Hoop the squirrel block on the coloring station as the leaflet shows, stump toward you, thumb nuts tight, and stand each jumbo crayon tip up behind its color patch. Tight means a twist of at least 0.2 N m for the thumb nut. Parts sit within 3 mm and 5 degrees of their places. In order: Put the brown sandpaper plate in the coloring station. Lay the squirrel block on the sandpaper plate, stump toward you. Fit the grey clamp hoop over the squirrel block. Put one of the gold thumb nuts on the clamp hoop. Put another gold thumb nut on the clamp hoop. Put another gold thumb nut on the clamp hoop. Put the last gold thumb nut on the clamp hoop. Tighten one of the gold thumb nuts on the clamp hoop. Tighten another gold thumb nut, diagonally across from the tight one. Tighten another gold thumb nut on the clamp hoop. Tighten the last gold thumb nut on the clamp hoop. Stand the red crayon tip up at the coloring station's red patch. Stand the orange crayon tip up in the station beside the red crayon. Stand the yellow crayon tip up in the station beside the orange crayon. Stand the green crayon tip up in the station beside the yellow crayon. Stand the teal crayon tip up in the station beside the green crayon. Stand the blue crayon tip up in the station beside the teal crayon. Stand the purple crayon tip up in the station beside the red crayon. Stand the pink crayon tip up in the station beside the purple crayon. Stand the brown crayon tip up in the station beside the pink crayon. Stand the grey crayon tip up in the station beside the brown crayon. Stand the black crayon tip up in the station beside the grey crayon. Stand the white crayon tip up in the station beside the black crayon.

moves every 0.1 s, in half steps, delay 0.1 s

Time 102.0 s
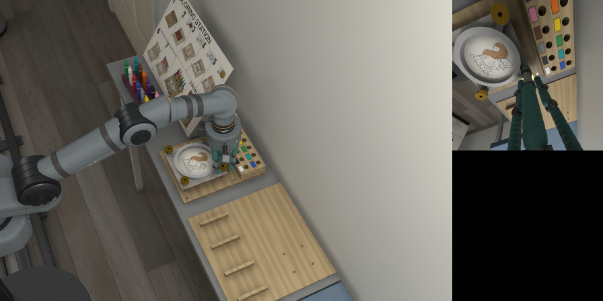C553 R515844488504600501571497570033e457768466

R500500502504620500500
R500500500504620502500
R500502500504618502500
R502500498504618500500
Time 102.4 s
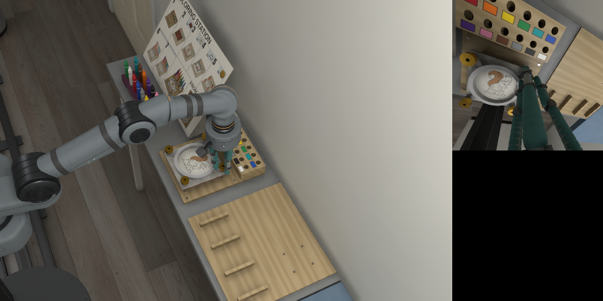C553 R515845488503600501599497490026e457768467

R502500498504620500500
R500500498504618500500
R500500500504618500500
R500500500506618500500
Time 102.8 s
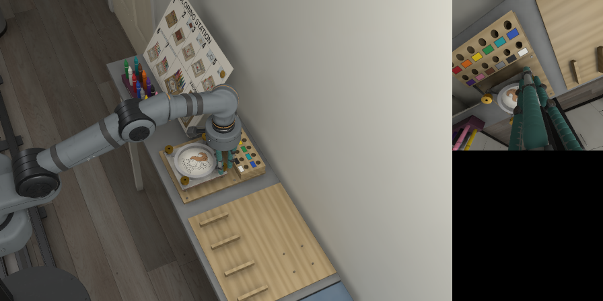C553 R515845488503600500545498411024e456768469

R500500500506620500500
R500500500506620500500
R500500500504618500500
R500500500504618500500
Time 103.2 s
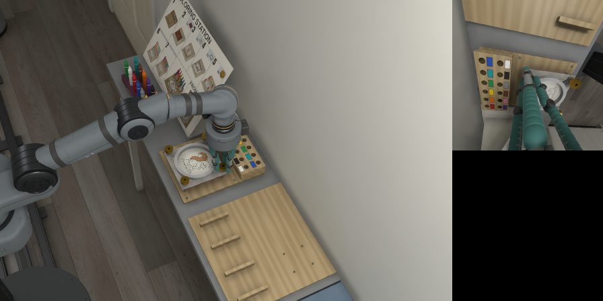C553 R515845488503600500469501405024e456769471

R500500500506618500500
R500500500506618500500
R500500500506620500500
R502500500504620500500
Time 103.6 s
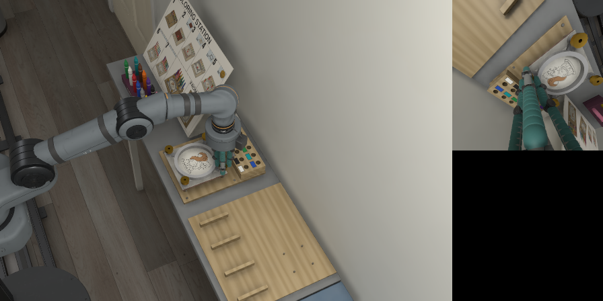C553 R515845488504600500403503475024e455772473

R502500500504618500500
R502500500506618500500
R502500500506620500500e498526504
R502500500504620500500
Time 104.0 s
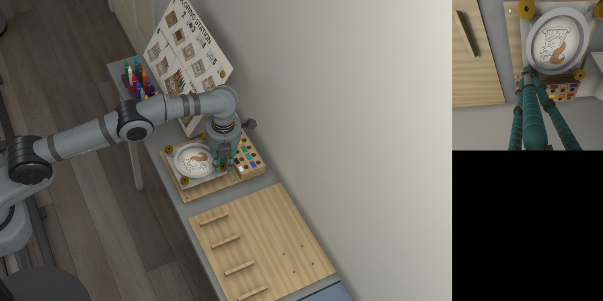C553 R515845488503600501421502561024e455777474

R502500500504610500500
R502500500504568500500
R502500500502524498500
hold
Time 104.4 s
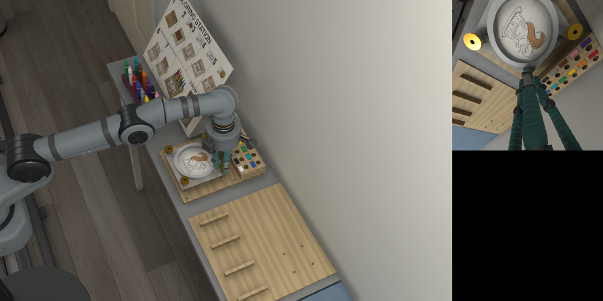C553 R515845488503600500472501596024e455780475

hold
R502500500500450500510
R502500500498400498508
R502500500496382498500
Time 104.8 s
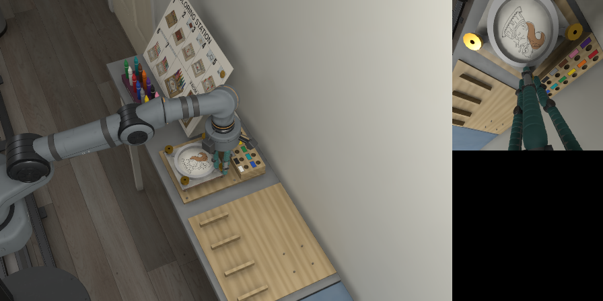C553 R515845488503600501459501591025e455779474

R500500504496380498500
R502500502496382498500
R500500498496382498500e500486498
R500498500496382500500
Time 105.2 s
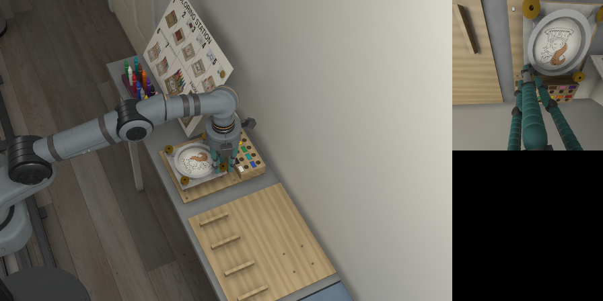C553 R515845488504600501403504525033e455773473

R500498502496382500500
R500500500496380500500
R500500498496380498500
R500500500496380498500
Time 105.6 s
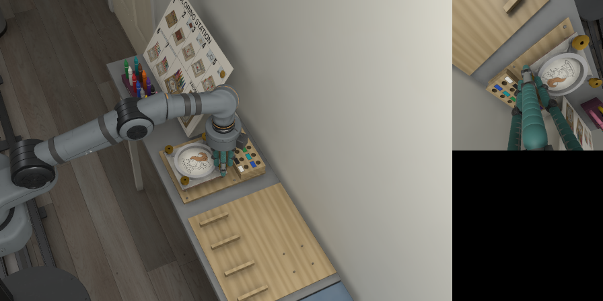C553 R515845488503600500420503441033e455770472

R500500500496382500500
R500500500496382500500
R502500500496382500500
R500498500496382500500
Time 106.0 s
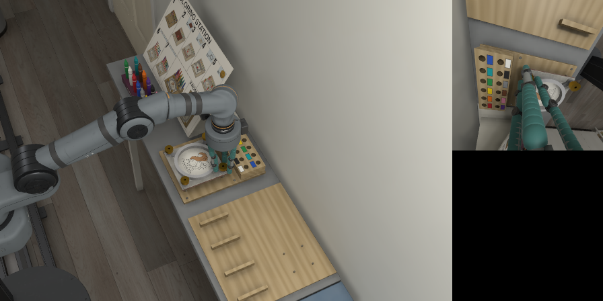C553 R515845488504600500496500400033e456767470

R500500500496382500500
R500500500496380500500
R498502500496380500500
R500500500496382500500
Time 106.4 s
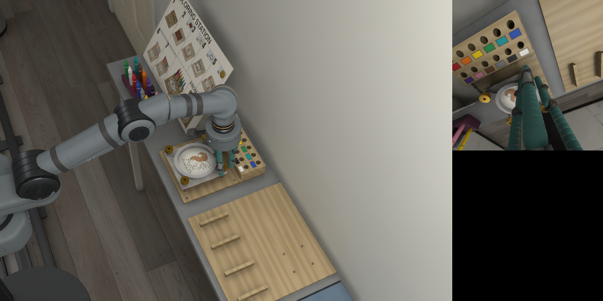C553 R515845488504600500576497435033e457767468

R500500500496380500500
R500500500496382500500
R500500498496382500500
R500500500496380500500
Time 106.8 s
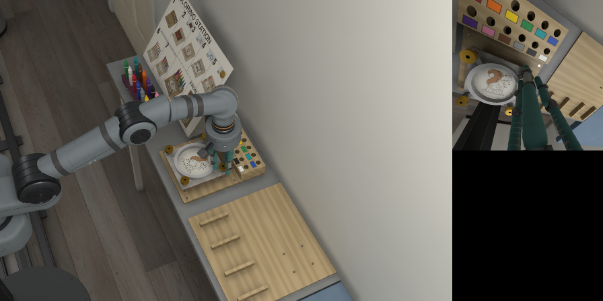C553 R515845488504600501598496518033e457768466

R500500500496398498467
R500500502498480500500
R500500500502570500500
R500502500504612500500
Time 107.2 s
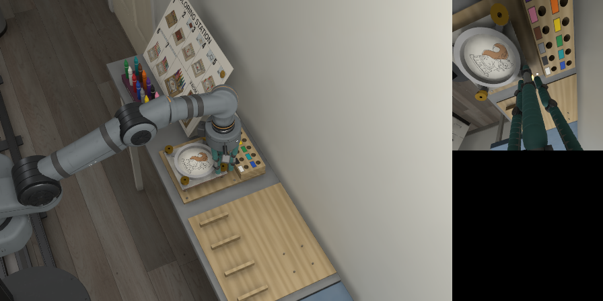C553 R515845488504600500577497563027e457769466

R500502500504618500500
R502500500504620502500
R502500500506620500500
R502500500506620500500
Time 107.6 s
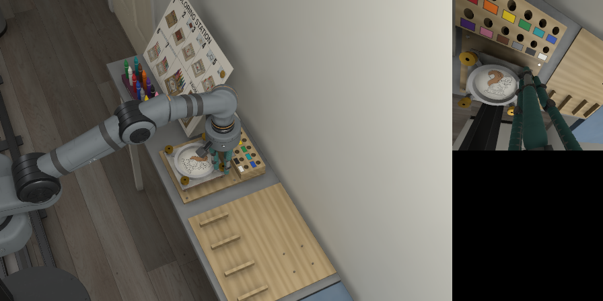C553 R515845488503600500600497491025e457768467

R502500500506620500500
R502500500504618500500
R502500500506618500500
R502500500506620500500
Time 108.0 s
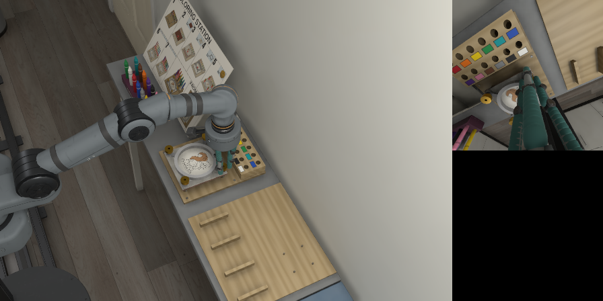C553 R515845488503600500555498417024e456768469

R502500500506620500500
R502500500504620500500
R502500500504620500500
R502500500504618500500
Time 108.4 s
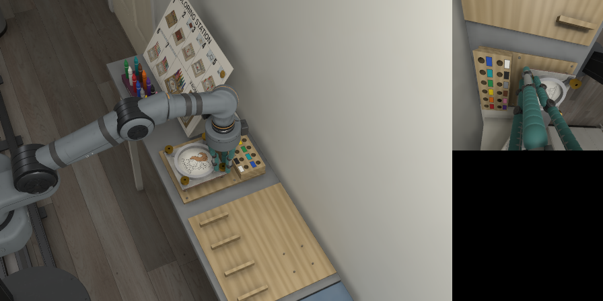C553 R515845488503600500458502409024e456769471

R502500498506618500500
R502500498506620500500
R502500498504620500500
R502500498504620500500
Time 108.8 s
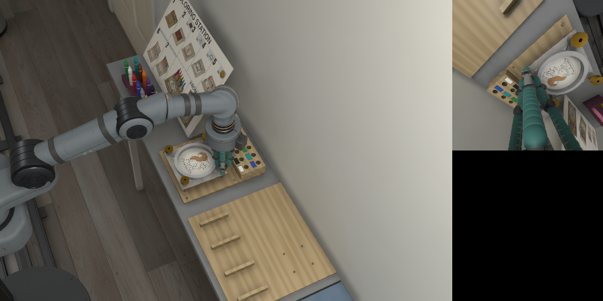C553 R515845488503600501407503465024e455771472

R502500498504620500500
R502500498504618500500
R500500498504618500500
R500500498506618500500e498530506
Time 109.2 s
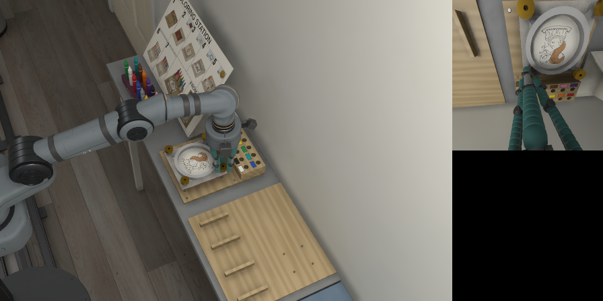C553 R515845488503600500414503551024e455775474

R500500498504610500500
R500500500502570500500
hold
hold
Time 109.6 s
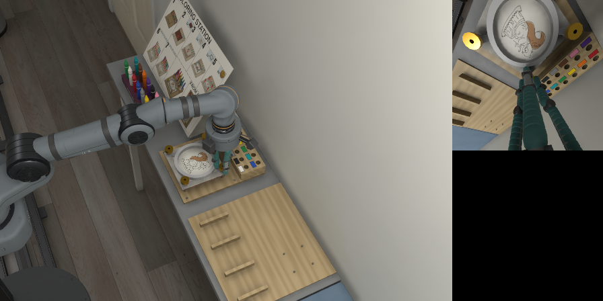C553 R515845488503600500471501596024e455780475

hold
R500500500500454500510
R500500500498406498508
R500500500496388498500
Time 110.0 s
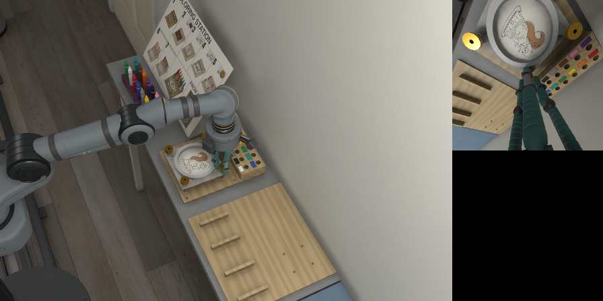C553 R515845488503600501461501592025e455779474

R498500504496388500500
R500500502496388500500
R502500498496390500500
R502498500498390498500
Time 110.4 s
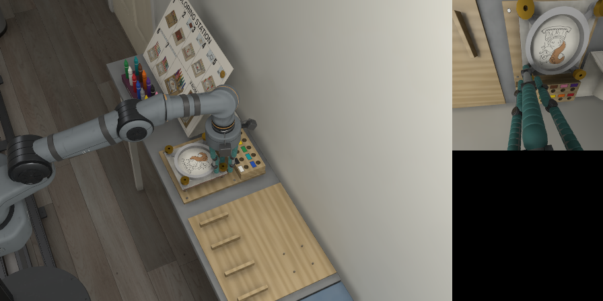C553 R515845488503600500405503532033e455774473

R500500500498390498500
R500500500496388498500
R500500500496390500500
R500498500496390500500
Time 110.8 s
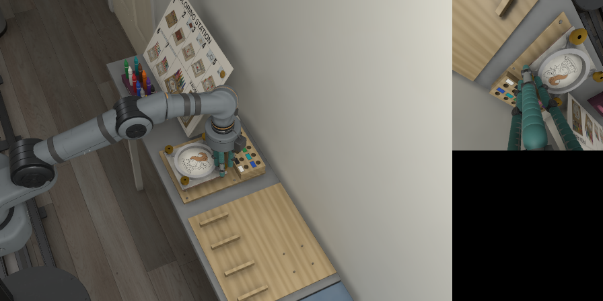C553 R515845488504600500419504442033e455769471

R500500500496390500500
R500500502496390500500
R500500500496388500500
R500500498498390500500
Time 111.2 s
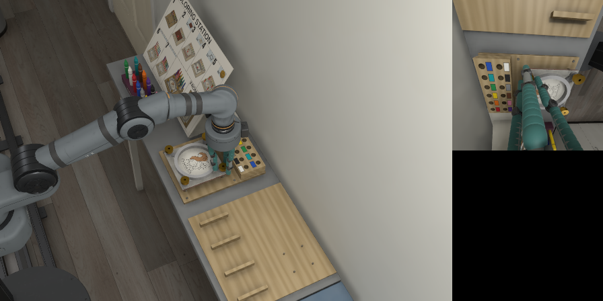C553 R515845488504600500488500401033e456768469

R500500500498390500500
R500500500496390500500
R500500500496388500500
R500500500496388500500
